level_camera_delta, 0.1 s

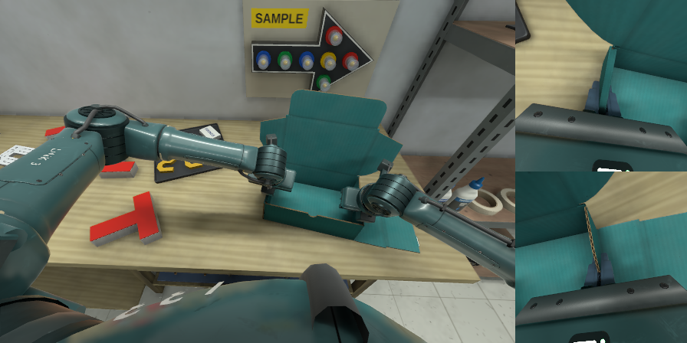R 264 491 342, 11 87 48, 97 1 -24, 2. L 44 475 408, 9 87 49, 96 5 -26, 9. Base. Head 15 46. Camera 509, 0 72 70, 100 0 0

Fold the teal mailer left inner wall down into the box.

R500511500499499499498 L501510501502499506499 B500500500 E499500
